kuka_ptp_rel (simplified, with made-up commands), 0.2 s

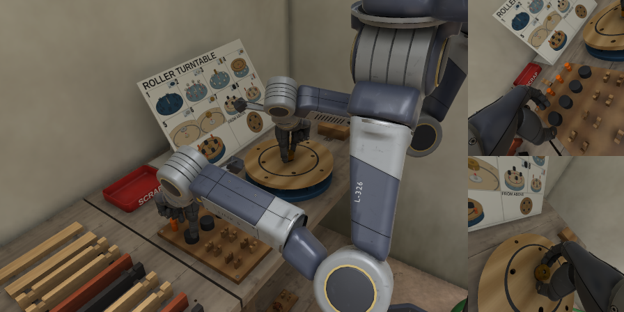R joints -66 34 24 76 -53 -115 95, 405 20 874, 0 0 -100, 38 -92 0, 36, tips 15 21 124, 24 72 125, 6 73 125, -10 41 60, -21 39 55. L joints 99 37 -85 100 56 -69 -31, 424 350 859, 0 0 -100, -92 38 0, 42, tips 15 -19 125, 24 -75 125, 7 -76 125, -10 -40 66, -21 -39 60. Torso joints 614. Base. Camera -106 714 1413, 61 -59 -53, -74 -67 -9

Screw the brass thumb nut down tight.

R: PTP_REL {A1 0.09, A2 -0.04, A3 -0.01, A4 -0.03, A5 0.04, A6 0.09, A7 -0.01}
R: GRIP(36.5)
R: SET_index({index_x 0.0, index_y 0.9, index_z 0.0})
R: SET_ring({ring_x 0.1, ring_y -0.2, ring_z 2.3})
R: SET_little({little_x -0.4, little_y 0.8, little_z 2.3})
